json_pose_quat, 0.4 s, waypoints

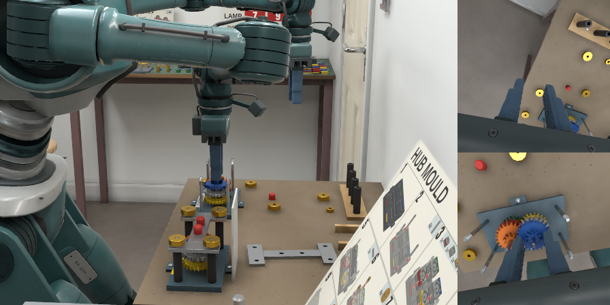R 308 59 78, 0 0 -100, -13 -99 0, 28. L 490 226 191, 1 0 -100, 2 -100 0, 28. Base. Camera 248 -1188 485, 6 96 -28, 100 -7 -1
{"right": {"position": [0.308, 0.059, 0.078], "rotation": [0.000, -0.998, 0.067, -0.002], "gripper": 0.028}, "left": {"position": [0.490, 0.226, 0.191], "rotation": [0.001, 1.000, 0.011, 0.003], "gripper": 0.028}, "base": [0.000, 0.000, 0.000]}

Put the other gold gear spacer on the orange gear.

{"right": {"position": [0.360, 0.050, 0.108]}}
